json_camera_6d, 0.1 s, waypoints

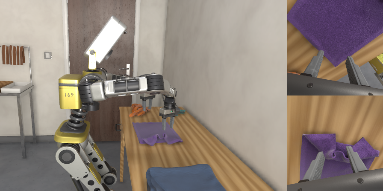R 144 188 1286, -5 97 25, -80 11 -59, 50. L 25 89 1515, -4 97 25, -68 15 -72, 50. Base. Camera 1363, 5 -97 -24
{"right": {"position": [0.144, 0.188, 1.286], "rotation": [0.596, 0.226, -0.771, -0.802, 0.108, -0.588], "gripper": 0.050}, "left": {"position": [0.025, 0.089, 1.515], "rotation": [0.730, 0.200, -0.654, -0.682, 0.151, -0.715], "gripper": 0.050}, "base": [0.000, 0.000, 0.000]}

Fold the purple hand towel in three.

{"right": {"position": [0.145, 0.192, 1.285], "rotation": [0.532, 0.233, -0.814, -0.845, 0.091, -0.526], "gripper": 0.050}, "left": {"position": [0.022, 0.091, 1.510], "rotation": [0.675, 0.211, -0.707, -0.736, 0.134, -0.663], "gripper": 0.050}, "base": [0.000, 0.000, 0.000]}
